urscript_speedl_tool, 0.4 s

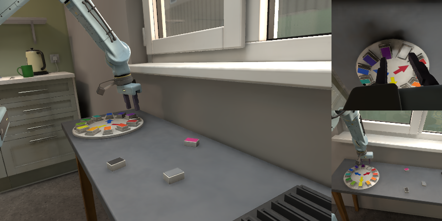R -153 182 852, 10 99 8, 68 -1 -73, 44. Camera 245, -2 24 97, 100 7 0

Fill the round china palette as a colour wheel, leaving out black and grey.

speedl(in_tool([-0.028, 0.205, -0.005, 0.04, 0.14, -0.21]), a=5)
rq_move(99)
